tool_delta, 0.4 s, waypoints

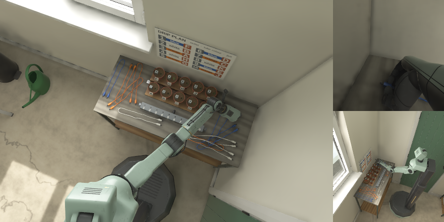R 428 1520 382, 23 93 30, 80 0 -60, 0, tips 22 41 128, 25 67 130, 8 53 83, -13 49 74. Base. Camera 1519, 0 97 24, 100 0 0

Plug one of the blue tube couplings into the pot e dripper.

R496500464500500500500t501504499i501497499m500500495r500501495 B500500500
